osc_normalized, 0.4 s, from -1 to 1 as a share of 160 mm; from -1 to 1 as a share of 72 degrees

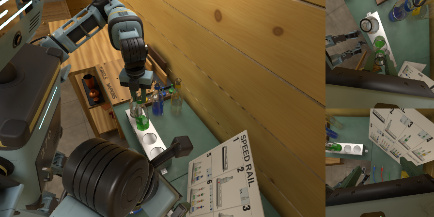R 451 -262 1188, 34 25 -91, 60 -80 0, 110. L 404 120 1080, 1 0 -100, 96 -29 1, 27. Base. Camera 429 -407 1578, 9 68 -73, 99 -12 1

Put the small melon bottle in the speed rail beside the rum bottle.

[0.000, 0.000, 0.000, 0.000, 0.000, 0.000, -1.00, 0.000, -0.003, -0.176, 0.000, 0.000, 0.000, 0.99, 0.000, 0.000, 0.000]
